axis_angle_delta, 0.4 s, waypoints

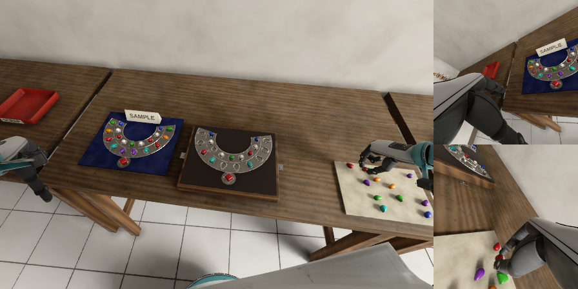R 346 -530 45, 1 0 -100, 96 28 1, 3, tips 15 33 125, 16 58 126, 6 44 72. L 412 302 200, 2 1 -100, -94 -34 -2, 96, tips 15 12 123, 21 -106 124, 4 -106 125. Base. Head -12 53. Camera 121 -16 594, 59 -13 -80, -21 -98 0

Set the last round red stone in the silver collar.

right position: 5.5 14.3 3.1; rotation: 0.01 -0.02 -1.00 12.3; gripper: 0.0; thumb: 0.0 0.3 -0.1; index: 0.0 -0.2 -0.1; middle: 0.0 0.0 0.0
left position: 0.0 0.0 0.0
